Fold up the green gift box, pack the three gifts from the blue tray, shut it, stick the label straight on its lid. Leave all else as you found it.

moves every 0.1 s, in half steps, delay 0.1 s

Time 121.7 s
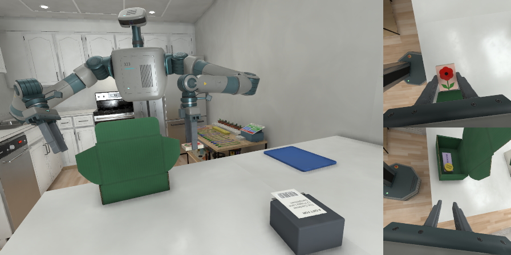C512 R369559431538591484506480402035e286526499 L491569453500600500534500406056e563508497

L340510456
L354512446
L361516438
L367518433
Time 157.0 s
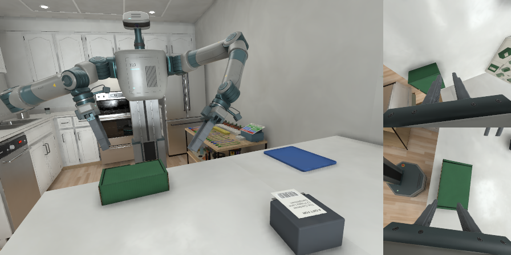C512 R412558432527596500532491406061e315507461 L494562422442572463531477408034e555460511

hold
R480498508500500498460 L514494501502482519497
R461498510498500498460 L531492497505466540497
R444498514497500495461 L548492494510450557500
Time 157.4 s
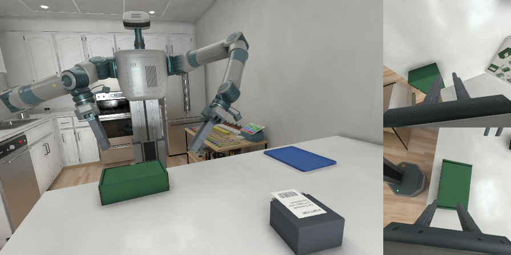C512 R412558432527596500532491406059e315507461 L494562422441571462532478408031e555460511

R439498515 L559488493510446566500
R437498515497500495500 L563488494509442570500
R435498514499500496500 L565488492507442569500
R433500514497498493500 L568488490507440569500
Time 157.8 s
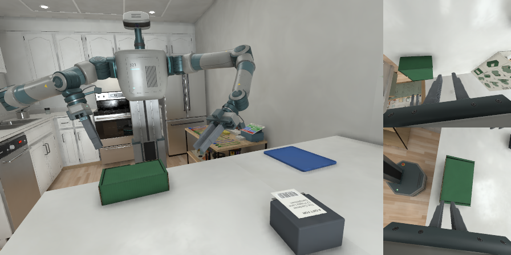C512 R403558434529596499531489406020e306506467 L501560420433554449559498420031e566475522

R433498514 L570488489507440569500
R433500514497498493500 L572490491509442570500
R435498514 L572490491509442570500
R435500516499500496500 L574490492509442570500
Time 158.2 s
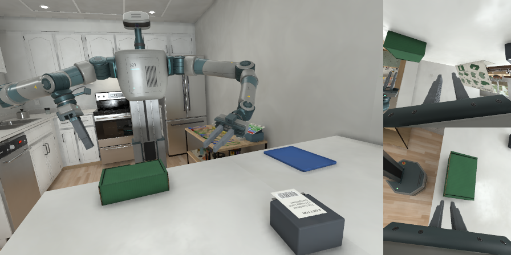C512 R393558435532595498532487406020e295502474 L511559418436534431577527442031e573493536

R435498514497500495500 L574492492509440570500
R435498514497500495500 L575494494507442569500
R438498513497500493500 L573494496508442567500
R442498514 L570496497507446561500
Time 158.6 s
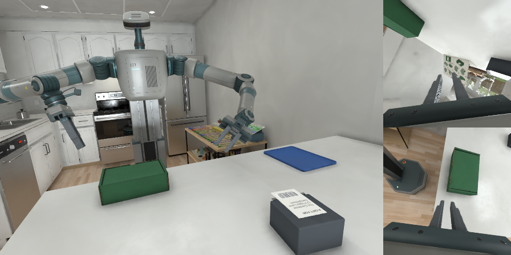C512 R383558438535594496531485406020e286498482 L522558416451517415575558468031e573510549

R446498511499500496500 L564498498506452555500
R450498511499500496500 L558500499505456550500
R455498510 L553500500506460548500
R457500511498500498500 L553500502506460546500
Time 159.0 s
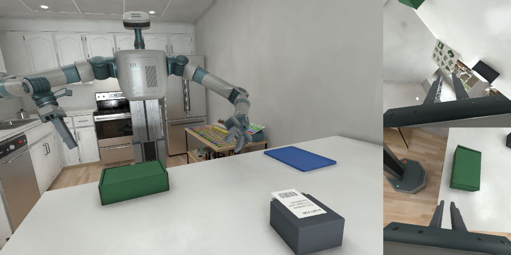C512 R375558439537593496531483406020e279493490 L532557415471509405559580490031e567529560

R457500511498500498500 L555500502506460546500e374646531
R451498510497498495500 L561500501507454551500e346648513
R444498512 L571502502507448559500e316644490
R438498513497500495500 L579504503508442565500
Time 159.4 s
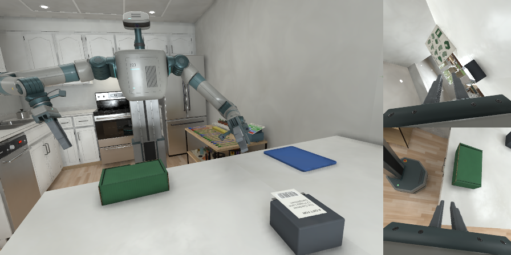C512 R368558441539592495531482407020e275488495 L540557414488509401539592503031e551550566

R438498513497500495500 L581510506508440565500
R452500512499500496500 L564512508507454551500
R472498508 L538510506505470532500
hold
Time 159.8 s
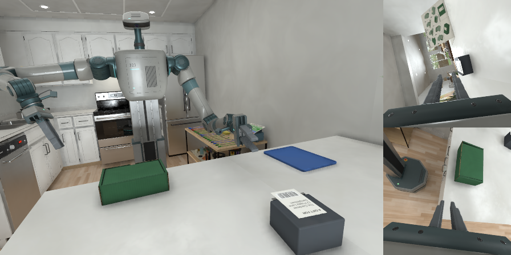C512 R359558442541591494531480407020e270481503 L551558414512513402505599514031e523568562

hold
hold
hold
hold
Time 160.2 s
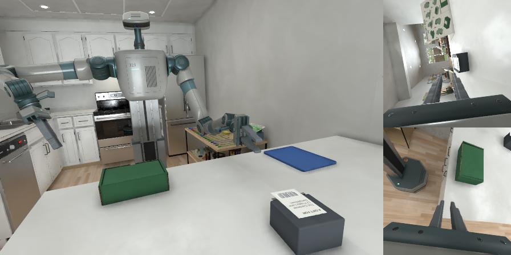C512 R358558443542591494531480407020e269479504 L553559415517516403497599516031e516570559

hold
L502496502
L502496502
R502498502
hold
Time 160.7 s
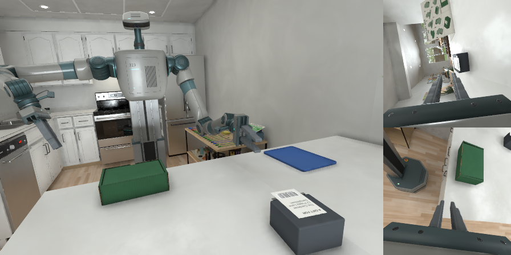C512 R357558443542591494531480407020e269479504 L553559415517516403497599516031e516570559

hold
L506524473
L513550441500498500500
L519574416
L519582404
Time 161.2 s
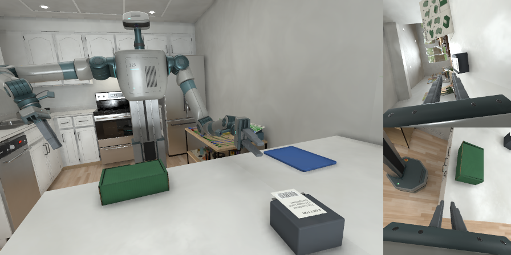C512 R357558443542591494531480407020e269479504 L554563410518516403497599515031e516569556

L520584402
R501498504 L519580404500498500500
L520568410
L521552416500498500500
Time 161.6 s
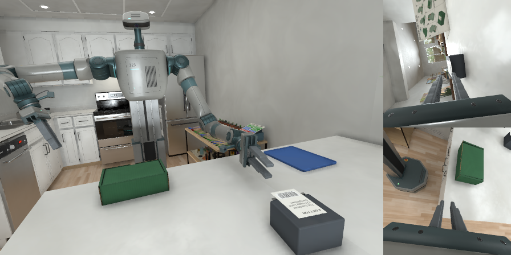C512 R357558442542591494531480407020e269479504 L556576394518515403497599515031e520563544

L521532425
L521518433
L521508443
L520500455
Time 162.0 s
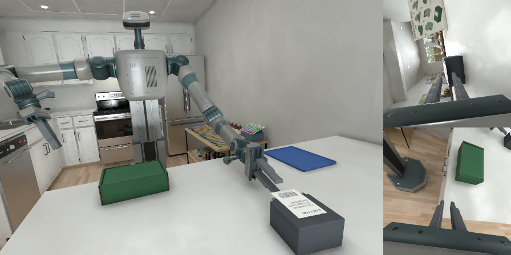C512 R357559443542591494531480407020e269479504 L558582381519515403497599514031e526551529

L516496473
hold
hold
hold
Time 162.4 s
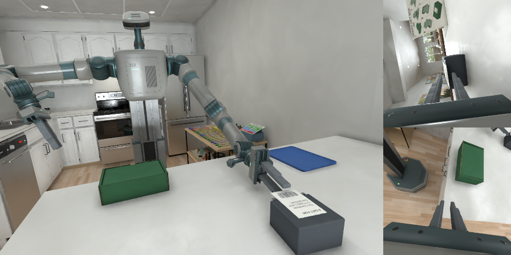C512 R357559443542591494531480407020e269479504 L560582376519515403497599515031e529541520

hold
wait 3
L499496506
hold
hold
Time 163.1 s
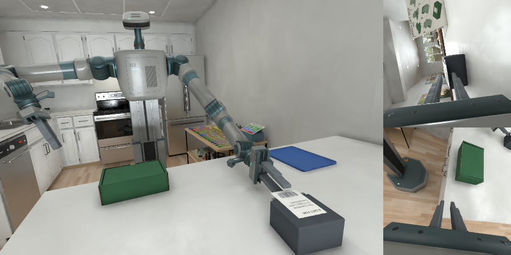C512 R357559443542591494531480407020e269479504 L560582376519515403497599515031e529541519

hold
L499498506500500500469
hold
hold
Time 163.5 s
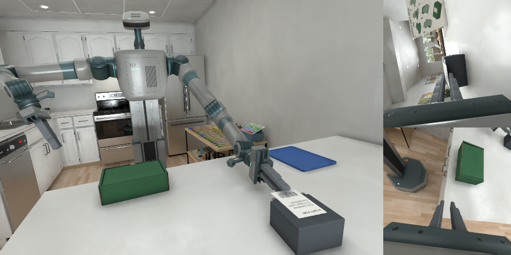C512 R357559443542591494531480407020e269479504 L560582376519515403497599515001e529541520

hold
hold
hold
L499500506
L495488511
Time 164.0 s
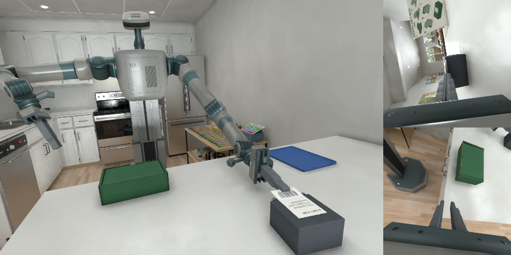C512 R357559443542591494531480407020e269479504 L560581376519515403497599514000e529541520

L492470519
L488450536
L491432551
L493426566
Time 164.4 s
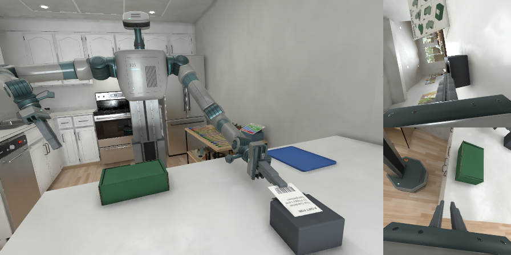C512 R357559443542591494531480407020e269479504 L558577379518516403497599516000e527546524

L494426574e453570565
L494428583
L490434592
L487440606
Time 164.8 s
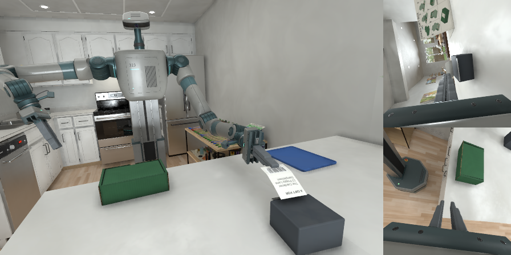C512 R357559443542591494531480407020e269479504 L556567389518516403497599516000e519558535

L480450618
L476458628
L474464625
L481474594
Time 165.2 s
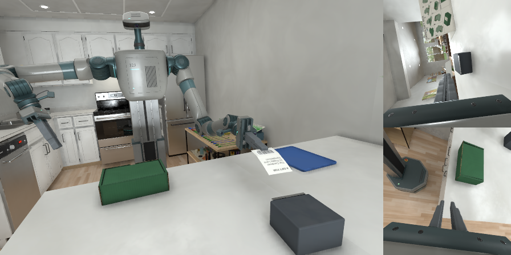C512 R357558443542591494531480407020e269479504 L554559407519516403497599516000e514567548

hold
L495494523
hold
hold
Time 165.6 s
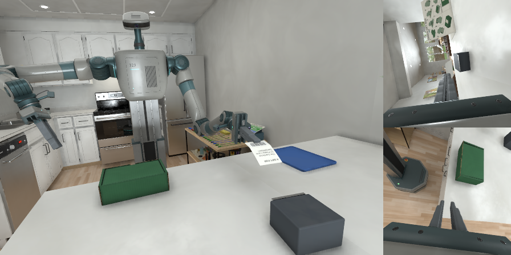C512 R357558443542591494531480407020e269479504 L552557416519516403497599516000e511571558

hold
hold
hold
hold
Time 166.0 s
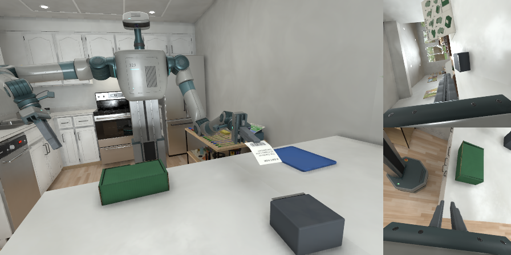C512 R357558443542591494531480407020e269479504 L552557416519516403497599515000e511571558

L504500501
hold
hold
hold
hold
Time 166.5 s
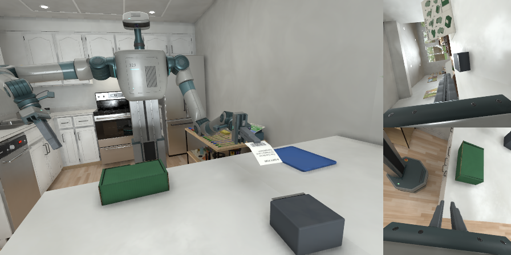C512 R357559443542591494531480407020e269479504 L552557416519516403497599515000e512571558

Le517494506
Le544488516
Le568480525
Le584474529
Le588468528
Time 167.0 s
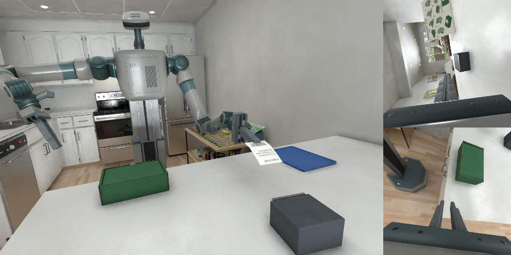C512 R357559443542591494531480407020e269479504 L552557416519516403497599515000e516570560

Le587464523
Le584462521
Le580460516
Le579456512
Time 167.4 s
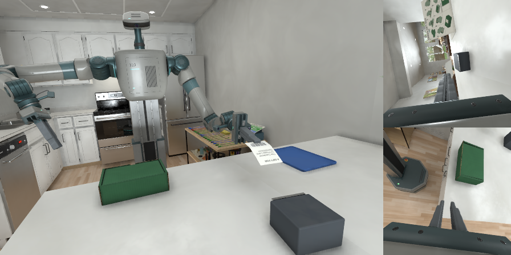C512 R357558443542591494531480407020e269479504 L552557416519516403497599515000e529565564

Le576454509
Le574450506
Le571448504
Le570444499
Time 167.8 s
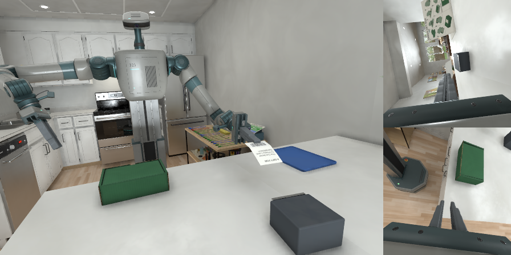C512 R357559443542591494531480407020e269479504 L552557416519515403497599515000e540559566

Le568442497
Le567440492
Le566438490
R504498501 L493498505e558440488
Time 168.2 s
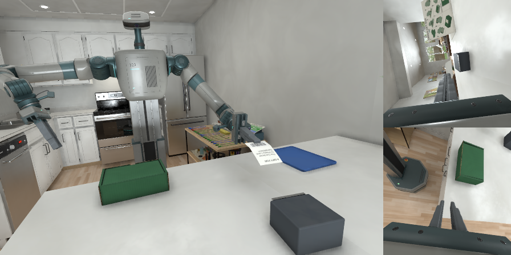C512 R357559443542591494531480407020e269479504 L552557416519515403497599515000e550551566

R523496489501500504500 L450498511500498500500e527470490
R542494477503500507500 L399498521e488508489
R561492466502500511500 L355500527500496500500e454542488
R566492459503500513500 L335500531500494500500e430560482
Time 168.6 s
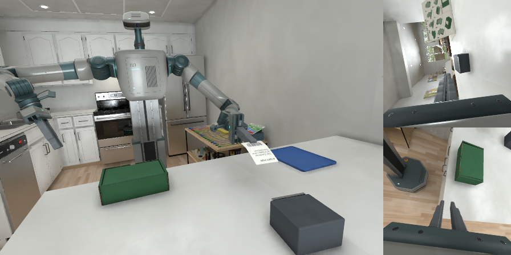C512 R360558441540591495531481407020e271482502 L547557417520515403497599515000e556545565

R571492458503502513500 L327500531e415568479
R573492459503502513500 L327498533498494500500e403570476
R573492459503502513500 L327498533498494500500e393572474
R572490461503500513500 L328496536498494502500e383570472
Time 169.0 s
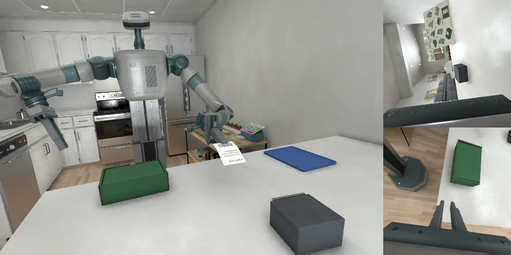C512 R370558435535594497532485406020e279492489 L521557422522516404497599515000e545555562

R573490459503500513500 L328498536498494500500e375566470
R573490459503500513500 L329496534500494500500e367562470
R573490459503500513500 L327498533500494500500e359556473
R573490459503502513500 L327498533500494502500e354550474
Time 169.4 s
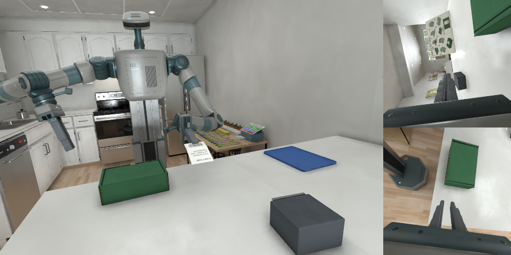C512 R380557428528596499533489406020e292500477 L495557427525515404497599515000e527565559

R573490459503500513500 L327498533498494502500e349542477
R572492461503502513500 L328498535498494500500e347534480
R575490459501500513500 L329496534498494500500e344526482
R575490459501500513500 L328498535500494500500e344518484
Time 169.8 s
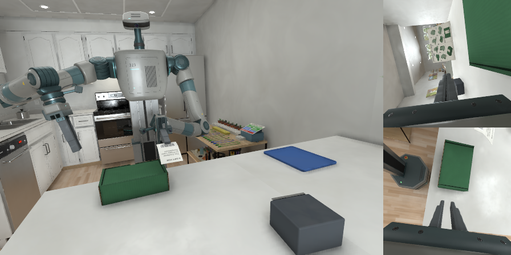C512 R391556421522597502533494406020e306503466 L468558432528515405496599514000e504573556

R575490459501500513500 L327496533500494500500e336512492
R570490462503500513500 L335498533500494500500e338504501
R551492472 L378496524
L429496517
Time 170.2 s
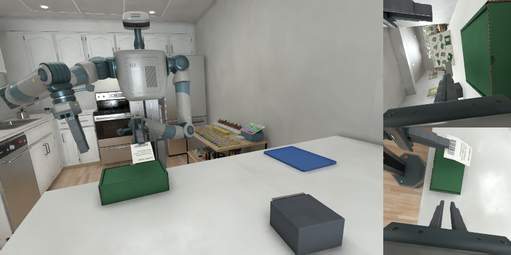C512 R402555414516599503533498406020e321503457 L442558437532515406496599514000e480575555

hold
hold
hold
hold
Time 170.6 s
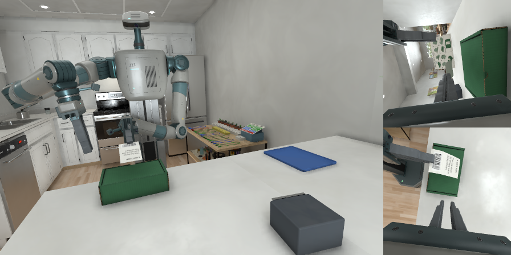C512 R405554412513599504533499406020e326503454 L433557438533515407496599514000e471575556

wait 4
L503500503
hold
hold
L502498502
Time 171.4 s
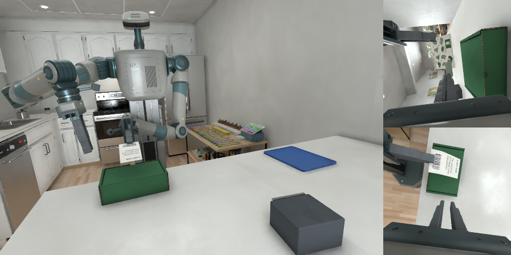C512 R406554412514599504533499406020e326503454 L433558438533515407495599514000e471575556

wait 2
R530512513 L502524498
R560524524 L503552495
R585538533e558524486 L506576493e513504507
R593540535 L508582493e515504505
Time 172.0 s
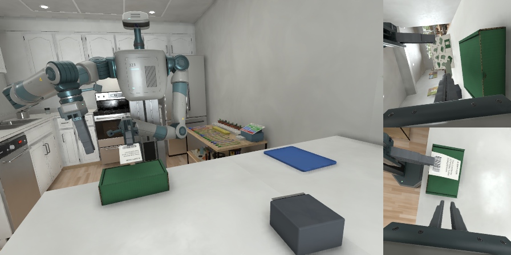C512 R408556413514599504533499406020e328504454 L433560438533515407496599514000e471575556

R595542535 L504574499e513502505
R593542535 L501562504
R591542535498502500500 L498554510
R593544535 L497546514
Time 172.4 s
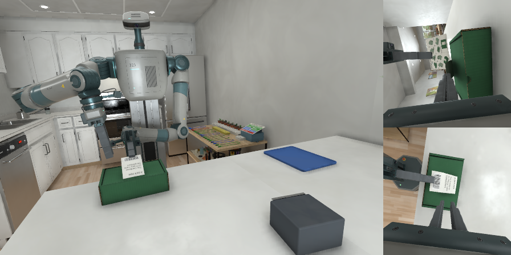C512 R423562417513599504533499406020e338508452 L434572437533514407496599514000e473576558

R593544535 L497532512
R591540533
R566528525500500500500
R539516517
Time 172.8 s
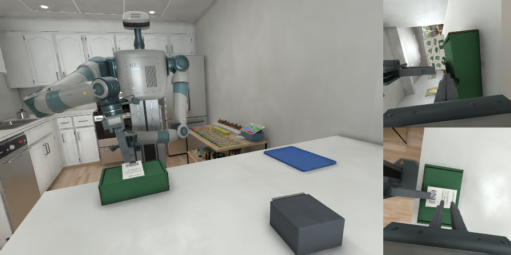C512 R436569422513599503532499405020e349513451 L433578438533514407496599514000e473576559

hold
R505500505
L500498502
hold
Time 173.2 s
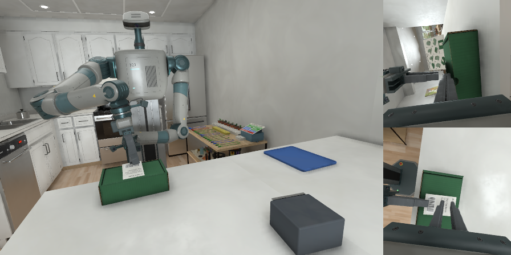C512 R441571424513599504532499405020e353514451 L433579438533515407496599514000e473576560

hold
hold
hold
R503498503
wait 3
